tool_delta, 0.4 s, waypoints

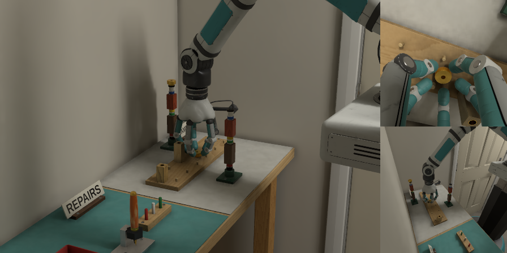R 16 646 1633, 0 100 0, -87 0 -49, 35, tips 0 -26 147, 24 -8 147, 15 21 147, -15 21 147, -24 -8 147. Camera 683, 0 34 94, 100 0 0

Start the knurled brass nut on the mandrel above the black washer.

R500500509500500500489t500506500i495501500m497494500r503496500l505502500
